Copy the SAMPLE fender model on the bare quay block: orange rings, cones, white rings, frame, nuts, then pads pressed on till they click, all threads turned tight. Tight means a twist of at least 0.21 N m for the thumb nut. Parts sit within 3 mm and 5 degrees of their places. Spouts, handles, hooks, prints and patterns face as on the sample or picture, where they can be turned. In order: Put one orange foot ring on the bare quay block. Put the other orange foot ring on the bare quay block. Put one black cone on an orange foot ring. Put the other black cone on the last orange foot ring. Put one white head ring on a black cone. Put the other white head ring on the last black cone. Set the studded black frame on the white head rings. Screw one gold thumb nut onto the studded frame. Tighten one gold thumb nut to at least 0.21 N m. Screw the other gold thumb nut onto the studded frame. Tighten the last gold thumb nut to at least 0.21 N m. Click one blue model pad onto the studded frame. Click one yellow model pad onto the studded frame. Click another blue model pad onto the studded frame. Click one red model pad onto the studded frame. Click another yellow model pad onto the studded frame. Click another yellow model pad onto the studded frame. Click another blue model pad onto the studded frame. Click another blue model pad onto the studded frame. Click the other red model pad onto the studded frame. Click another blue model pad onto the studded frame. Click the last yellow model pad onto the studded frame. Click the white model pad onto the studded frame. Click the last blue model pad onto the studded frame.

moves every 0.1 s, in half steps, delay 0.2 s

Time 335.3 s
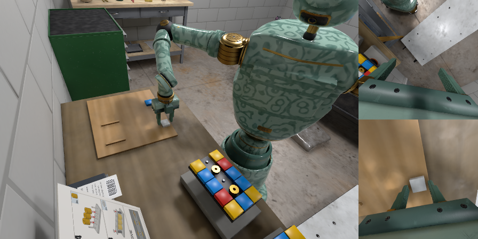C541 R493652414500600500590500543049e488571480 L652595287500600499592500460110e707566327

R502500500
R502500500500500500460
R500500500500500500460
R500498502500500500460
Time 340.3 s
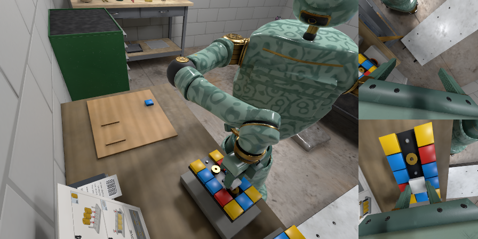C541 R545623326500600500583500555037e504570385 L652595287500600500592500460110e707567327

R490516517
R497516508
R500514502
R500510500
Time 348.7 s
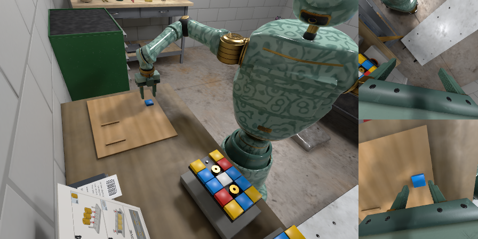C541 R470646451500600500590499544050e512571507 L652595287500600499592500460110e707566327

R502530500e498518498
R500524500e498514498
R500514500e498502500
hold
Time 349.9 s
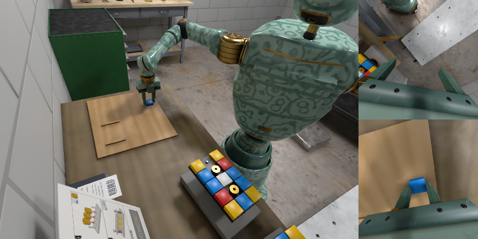C541 R471652451500600500590499543037e511574506 L652595287500600499592500460110e707566327

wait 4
R500484500
R502468498
R510452487
R518442470e498482500
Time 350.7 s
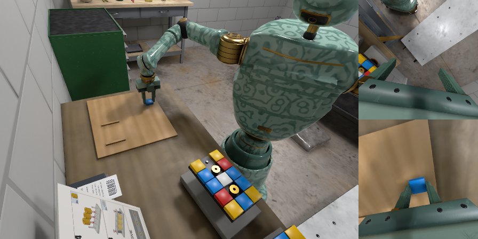C541 R471649451500600500590500543037e511572506 L652595287500600499592500460110e707566327

R532448445e483484488
R545460423500498500500e467488474
R552470411500496500500e452490458
R555478410e447494452
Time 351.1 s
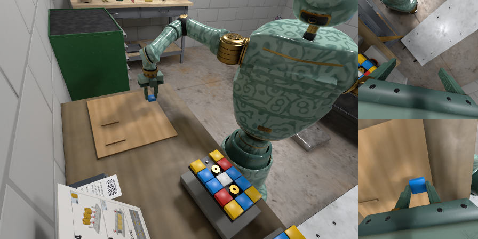C541 R477638440500600500590500544037e507569503 L652595287500600499592500460110e707566327

R555480410498496498500e444496443
R555482410498496498500e441502431
R555482410500496500500e440508423
R555480410500496500500
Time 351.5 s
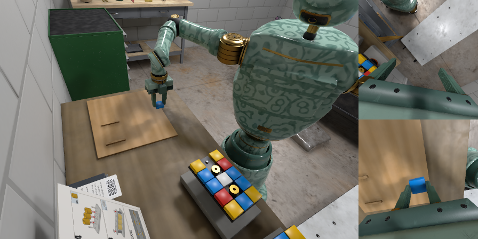C541 R490633418500600500589500546037e495568491 L652595287500600499592500460110e707566327

R555480408500496500500
R555482410500496500500
R555480410498496500500
R555480410498496500500
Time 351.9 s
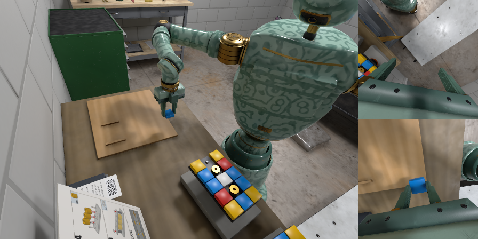C541 R501629398499600501587500549037e483571470 L652595287500600499592500460110e707566327

R555480410498496500500
R555480410500496498500
R555480410500496498500e500496379
R555480410498496500500
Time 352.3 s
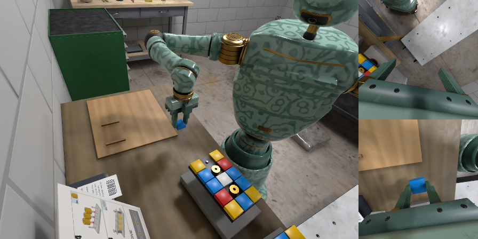C541 R511626381500600501586500551037e479574444 L652595287500600499592500460110e707566327

R555480410498496502500
R555482410498496500500
R555482410498496500500
R552486411
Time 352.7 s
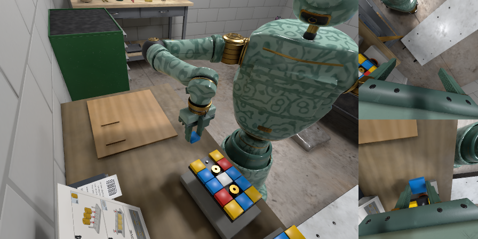C541 R524622358500600501584500554037e482572419 L652595287500600499592500460110e707566327

R547492421498498500500
R540500434
R525510457
R513518475
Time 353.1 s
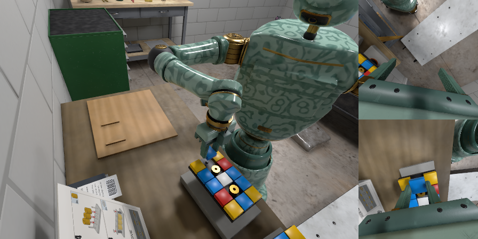C541 R533620343500600501584500555037e491570401 L652595287500600499592500460110e707566327

R503514490
hold
hold
hold
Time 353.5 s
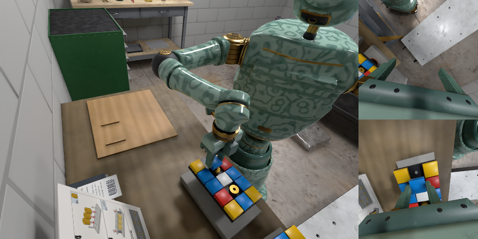C541 R535623340500600500584500555037e493572398 L652595287500600500592500460110e707566327

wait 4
R500498502
hold
hold
R495500511
R489504523
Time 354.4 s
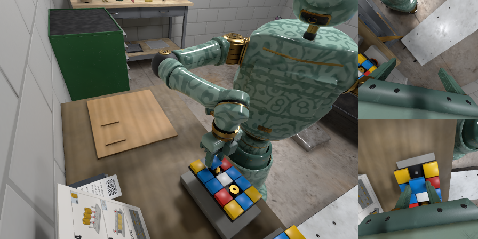C541 R535623340500600500584500555037e493572398 L652595287500600500592500460110e707566327

R485510526
R485514524
R490514515
R497514506
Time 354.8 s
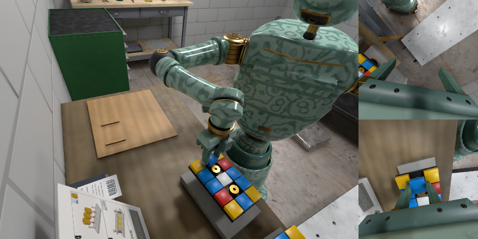C541 R532625345500600500583500555037e490573403 L652595287500600500592500460110e707566327

R502514502
R502512502
hold
hold
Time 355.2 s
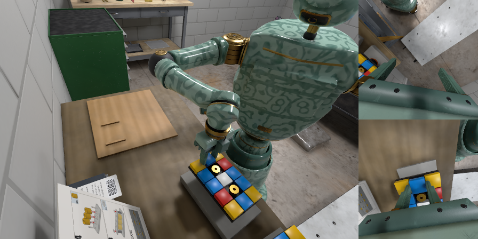C541 R532628346500600500583500555037e489575403 L652595287500600500592500460110e707566327

hold
R500500500500500500510
R500500500500500500505
hold
hold
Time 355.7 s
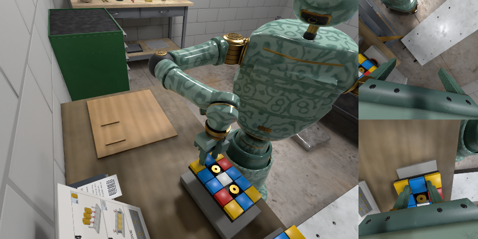C541 R532628346500600500584500555042e489575403 L652595287500600499592500460110e707566327

hold
hold
R500492500
R498488500
R500490502
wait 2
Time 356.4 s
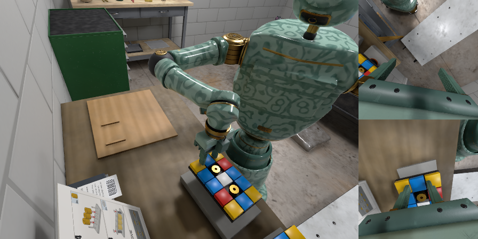C541 R531627346500600500583500555042e489574403 L652595287500600500592500460110e707566327

R500500500500500500471
hold
hold
hold
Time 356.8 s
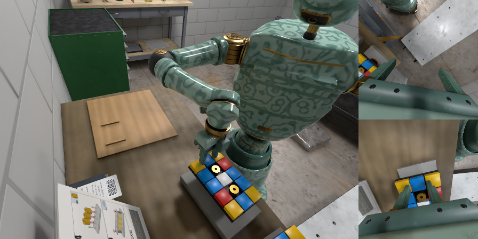C541 R531627346500600500583500555022e489574403 L652595287500600500592500460110e707566327

hold
R500506502
R500512502
hold
R500502500
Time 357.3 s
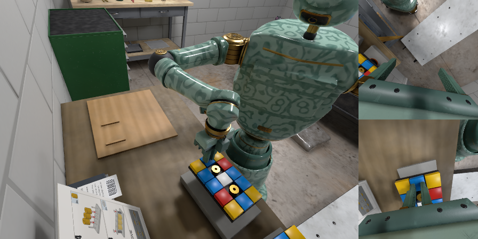C541 R531628346500600500583500555013e489575404 L652595287500600500592500460110e707566327

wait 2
R500510500
R500516502
R500522502
R500526502
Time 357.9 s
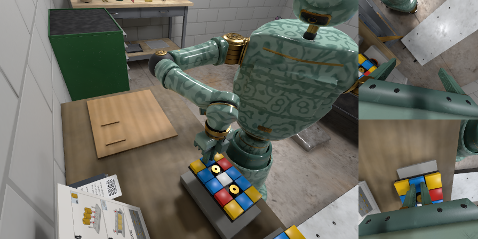C541 R531628346500600499584501555013e489575404 L652595287500600499592500460110e707566327

hold
hold
hold
R500512502
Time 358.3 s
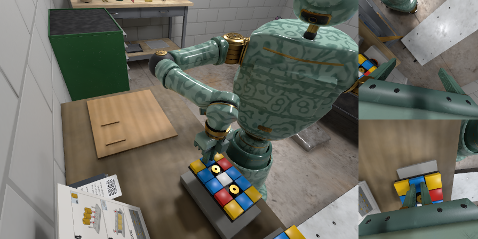C541 R531628346500600500584500555013e489575404 L652595287500600499592500460110e707566327

R500496502
R501472506
R503444512
R509428531
R512426550500500500540
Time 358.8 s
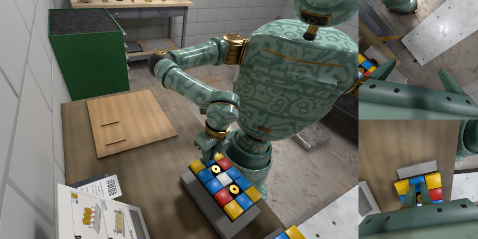C541 R532625346500600500583500555013e489571404 L652595287500600500592500460110e707566327

R515430562500498500540
R517434566502498500540
R517444562502500500527e490464531
R514456552
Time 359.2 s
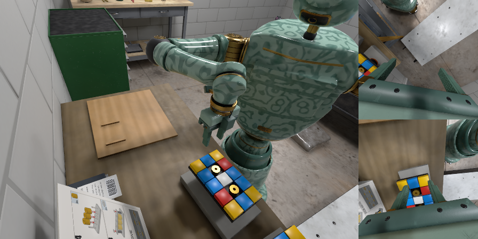C541 R535607359500600499583500556074e486560411 L652595287500600500592500460110e707566327

R510470537
R505480527
R502490514
hold
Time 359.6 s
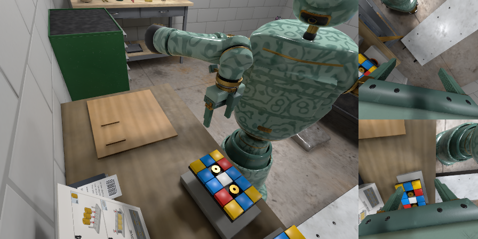C541 R537600367500600500583500555080e485556416 L652595287500600500592500460110e707566327

hold
hold
hold
hold
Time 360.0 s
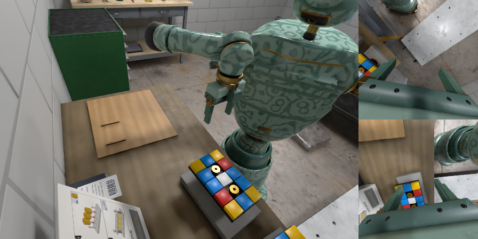C541 R537600368500600500583500555080e485555416 L652595287500600500592500460110e707566327

hold
hold
hold
hold
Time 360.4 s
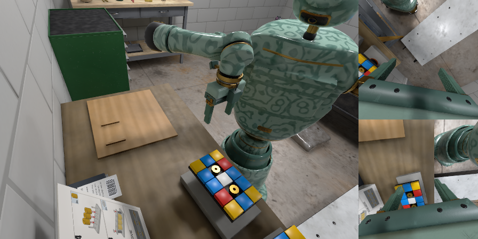C541 R537600368500600500583500555080e485555416 L652595287500600500592500460110e707566327

hold
hold
hold
hold
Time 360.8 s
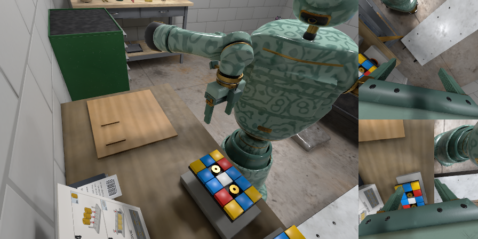C541 R537600368500600500583500555080e485555416 L652595287500600500592500460110e707566327

done
